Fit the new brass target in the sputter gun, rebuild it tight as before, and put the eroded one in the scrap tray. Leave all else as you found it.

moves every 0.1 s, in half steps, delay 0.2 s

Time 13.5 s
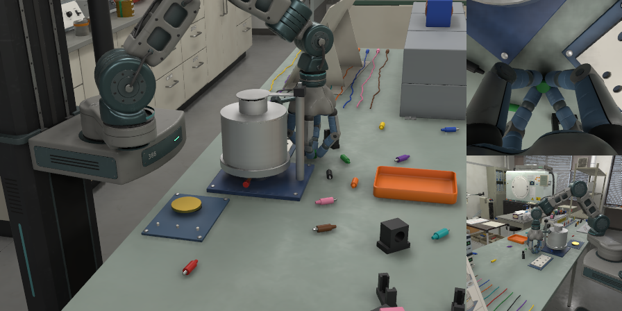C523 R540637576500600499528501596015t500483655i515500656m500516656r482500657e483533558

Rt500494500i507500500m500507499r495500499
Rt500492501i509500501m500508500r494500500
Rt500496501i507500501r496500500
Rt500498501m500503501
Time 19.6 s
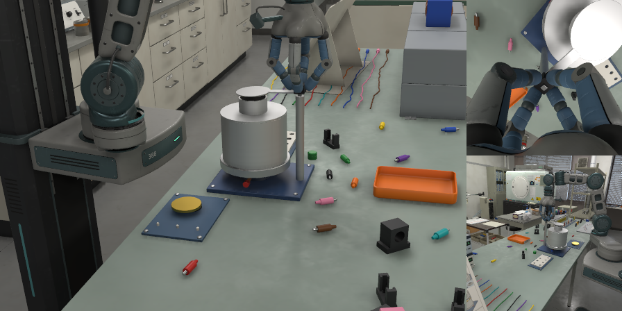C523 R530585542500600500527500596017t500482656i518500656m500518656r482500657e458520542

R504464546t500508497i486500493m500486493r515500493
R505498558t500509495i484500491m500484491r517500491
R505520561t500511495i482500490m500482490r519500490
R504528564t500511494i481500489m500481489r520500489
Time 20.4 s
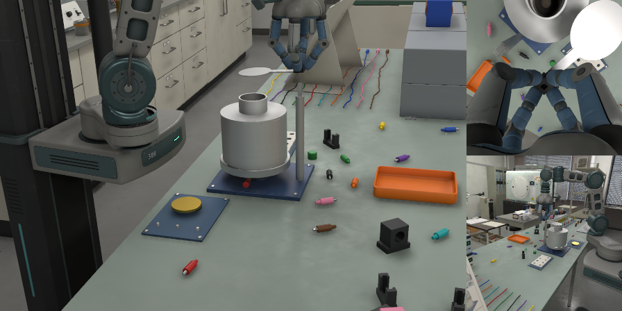C523 R532582564500600499527501596017t500482656i517500656m500518656r482500656e461519549

R506550592
R507550591
R507550591
R507550591
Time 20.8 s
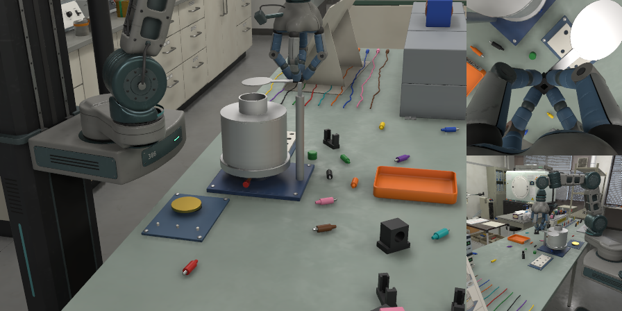C523 R533594584500600499527501596017t500482656i517500656m500518656r482500656e466520555

R507550591
R507550591
R507550591502502499500
R507550591
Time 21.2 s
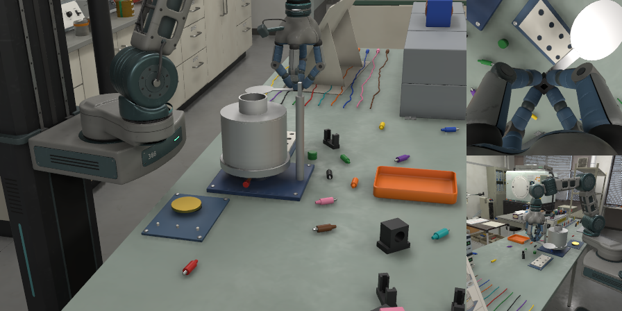C523 R535605604500600499527501596017t500482656i517500656m500518656r482500656e475523565

R508554588
R506560582e535534558
R504572564e530538548
R502582540
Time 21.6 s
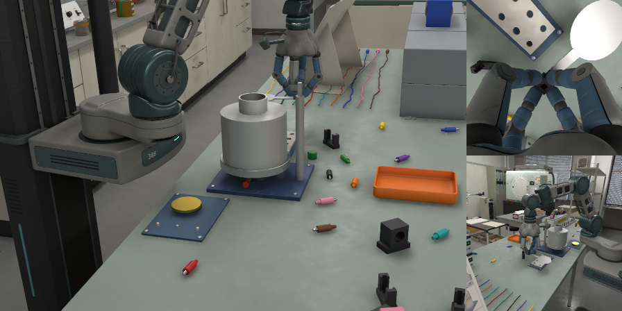C523 R536617623500600499528501596017t500482656i517500656m500518656r482500656e483527578

R500576517
R501560504
R500538500
R500522497t500508496i485500492m500486493r515500492
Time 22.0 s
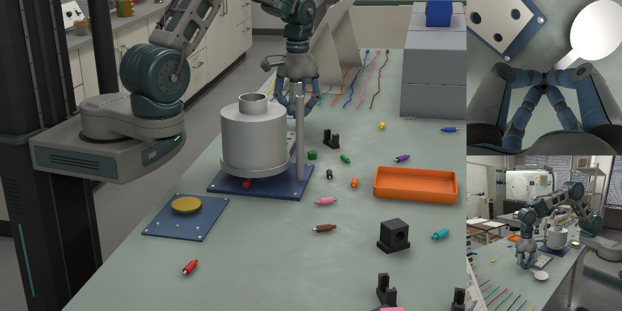C523 R537633631500600499528501596017t500482656i517500656m500518656r482500656e489535587

R499510498t500503499i495500498m500495498r505500498
Rt500499500i501500500m500501500r499500500
Rt500497500i503500500m500503500r497500500
Rt500496500i504500500m500504500r496500500
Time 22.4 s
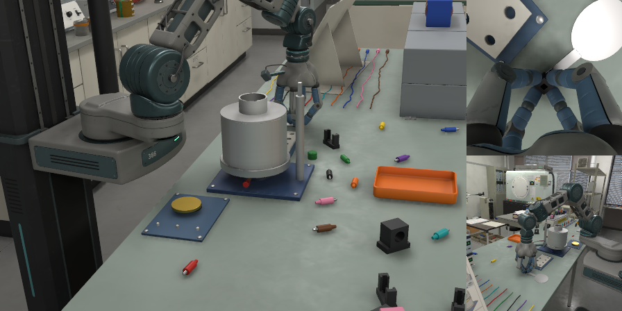C523 R537637631500600500528500596018t500482656i518500656m500518656r481500657e491537588

hold
Rt500498500i504500500m500503500r497500500
Rt500497501i504500501m500503500r497500500
Rt500497501m500503501r497500500
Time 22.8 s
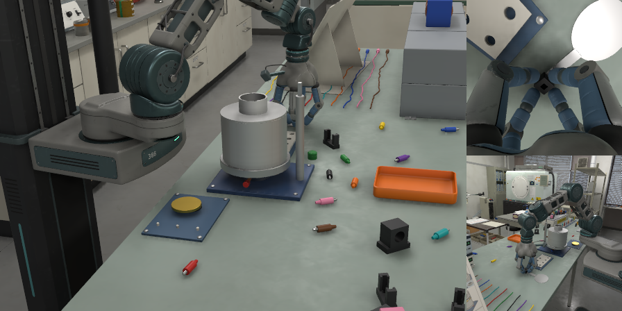C523 R537637631500600500528500596026t500478656i522500656m500522657r477500657e490537588

Rt500497501i503500501
Rm500502501
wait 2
R500478500t500487500i512500500m500513500r487500500
R499454496500502500500t500476500i524500500m500524500r476500500
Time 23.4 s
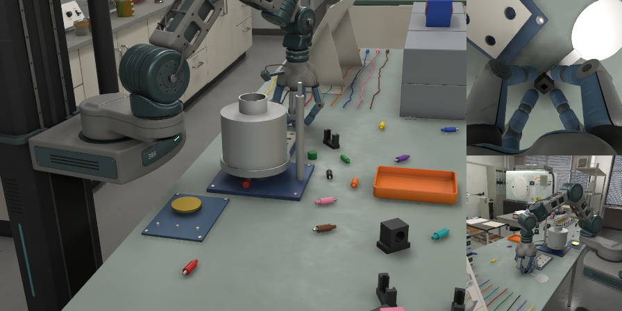C523 R537637631500600500528500596033t500474657i526500657m500526657r474500657e490537588

R492434476500506500500t500467500i534500500m500534500r466500500
R483424453500512500500t500464500i538500500m500538500r462500500
R474422435500518500500t500463500i539500500m500539500r461500500
R472428424500522503500t500473499i530500499m500530499r470500499
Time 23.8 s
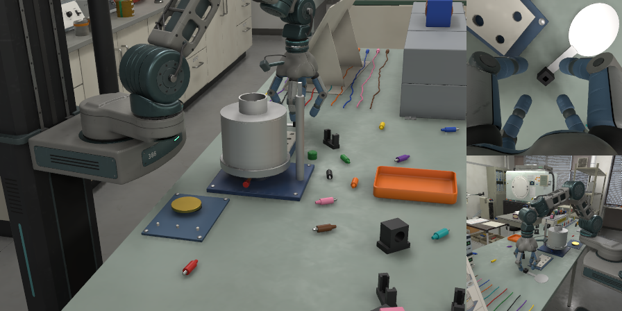C523 R536629629501600500530500595077t500451658i547500658m500547658r453500658e488533585

R469432421500522503500t500485499
R471432420498520501500
R471432420498522501500
R469434421498522501500r499500500
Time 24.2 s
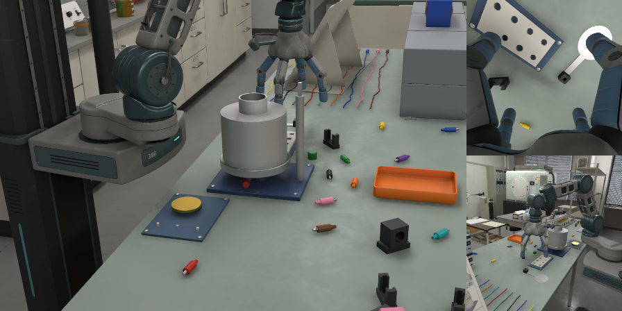C523 R530613614500600500544500590154t500413657i586500658m500586658r414500658e477524571

R469434421500522500500
R470434422500520500500
R475446432500518503500
R479458441500518503500
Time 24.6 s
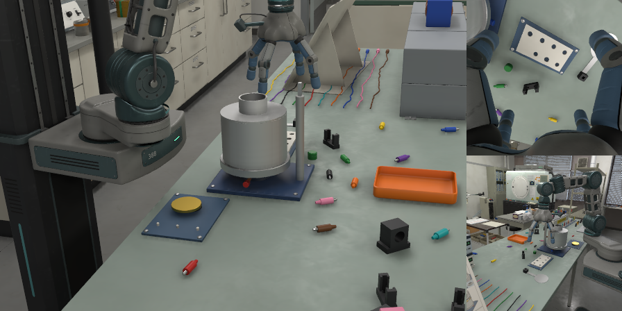C523 R524598597501600500558499582158t500411657i588500657m500588658r411500657e464519558

R476470431498520501500
R468478412498524501500
R462486401498526501500
R464492400500526500500
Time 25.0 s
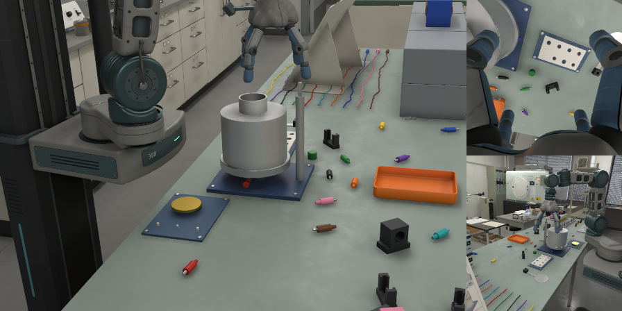C523 R519588582501600500569499573158t500411657i588500657m500588658r411500657e453517550

R464496400500526500500
R465498404498526501500
R473498426498522501500
R482498451498514501500
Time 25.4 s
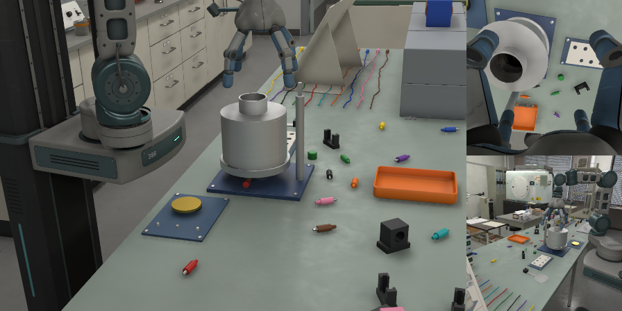C523 R510586561501600501582499558158t500411657i588500657m500588658r411500657e440516543

R491500474498506501500
hold
hold
R500500503500500500500
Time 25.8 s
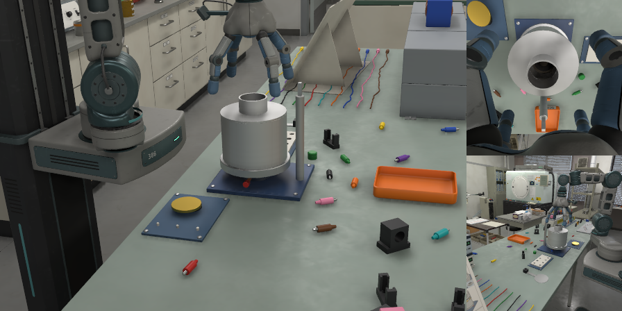C523 R506586549500600500588500548158t500411657i588500657m500588658r411500657e434516542

hold
hold
hold
hold
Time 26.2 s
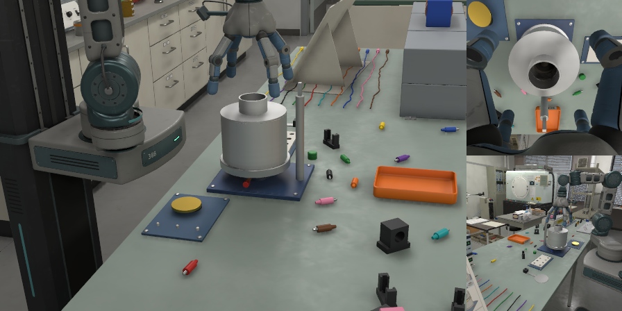C523 R506586549500600500588500548158t500411657i588500657m500588658r411500657e434516542

R502500499
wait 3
R500516500
R500534500
R500546500
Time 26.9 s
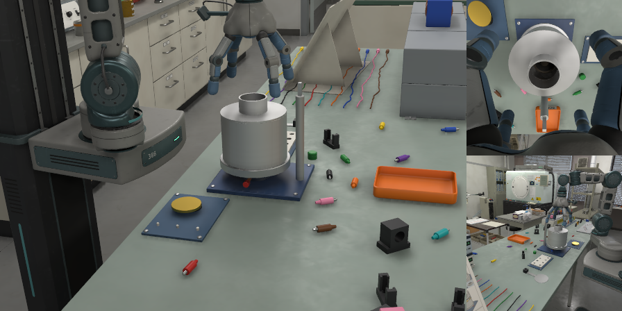C523 R506586549500600500588500548158t500411657i588500657m500588658r411500657e434516542

R500554500
R500558500
R500556500
R500546500
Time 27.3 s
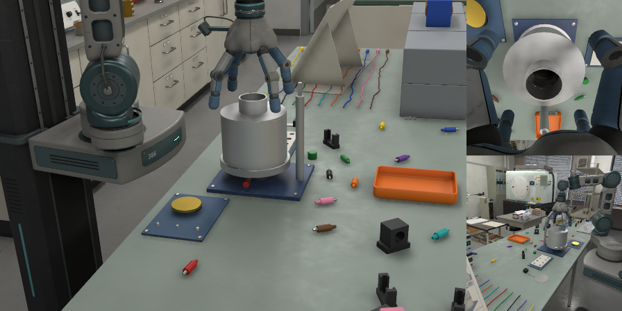C523 R506596549500600500588500548158t500411657i588500657m500588658r411500657e436516542

R500534500
R500518500
hold
R500500500
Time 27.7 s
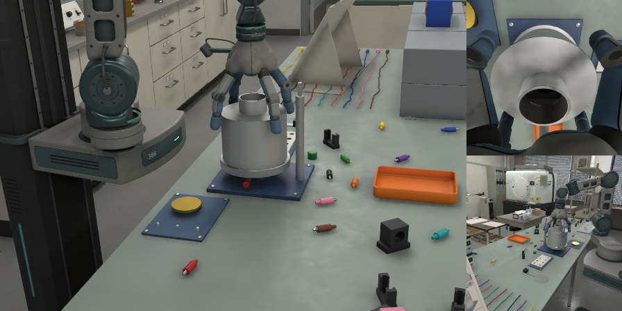C523 R506606549500600500588500548158t500411657i588500657m500588658r411500657e439516542

Rt500507500i494500500m500494500r507500500
Rt500513500i488500500m500488500r513500500
Rt500512500i488500500m500489500r512500500
Rt500512500i488500500m500489500r512500500
Rt500504501i495500501m500494501r507500501
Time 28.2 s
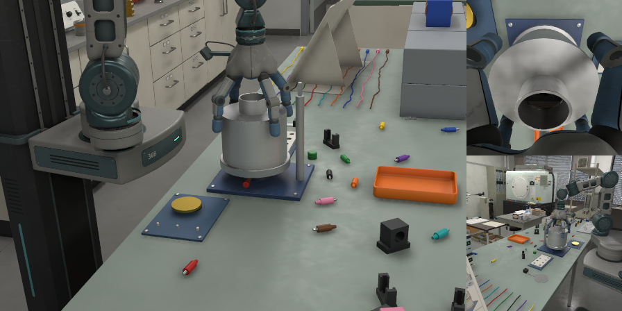C523 R506607549500600500588500548145t500419657i583500658m500583658r418500657e439516542

Rt500515501i479500502m500477502r523500502
Rt500526501i462500500m500461500r540500500
Rt500530500i457500498m500455498r546500498
Ri457500498
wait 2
R500478500
R500454500
R500424500
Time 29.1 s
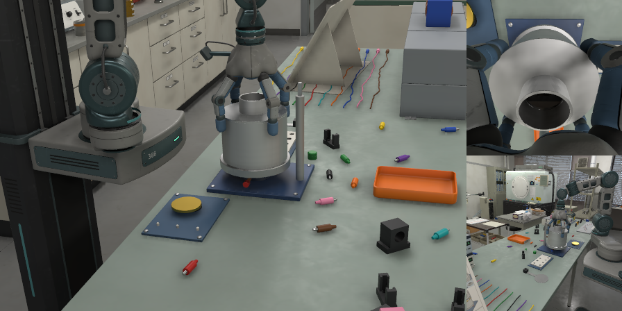C523 R506607549500600500588500548133t500425657i575500658m500577658r424500657e439516542

R498400501
R500390500
R500390500
R500390500
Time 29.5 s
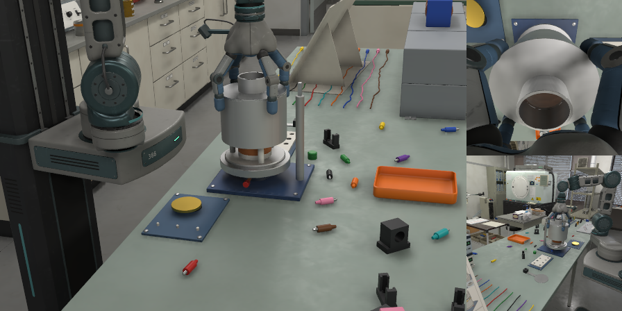C523 R506592549500600500588500548133t500425657i575500658m500577658r424500657e435516542

R501394494e512500496
R501410474
R500434453
R502472439
